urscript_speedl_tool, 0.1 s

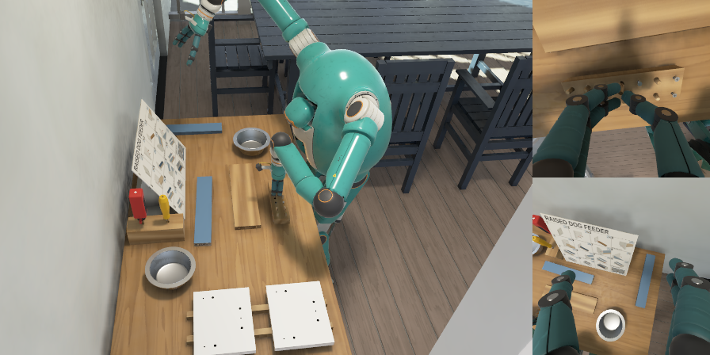R -272 809 1522, -52 83 -20, -40 -3 92, 126, tips 0 -75 146, 12 74 147, -12 74 147. L 84 1209 1220, 0 100 0, 7 0 100, 0, tips 0 9 146, 12 -9 148, -12 -8 146. Base. Camera 1283, 2 68 73, 100 -4 0

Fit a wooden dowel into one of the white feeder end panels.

speedl(in_tool([0.000, 0.000, 0.000, 0.00, 0.00, 0.00]), a=5) # right
rq_move(0) # right
set_thumb([0.000, 0.000, 0.000]) # right
set_index([0.000, 0.000, 0.000]) # right
set_middle([0.000, 0.000, 0.000]) # right
speedl(in_tool([0.001, -0.001, -0.023, 0.00, 0.00, 0.00]), a=5) # left
rq_move(254) # left
set_thumb([0.000, 0.000, 0.000]) # left
set_index([0.000, 0.000, 0.000]) # left
set_middle([0.000, 0.000, 0.000]) # left
set_base([0.000, 0.000, 0.00])
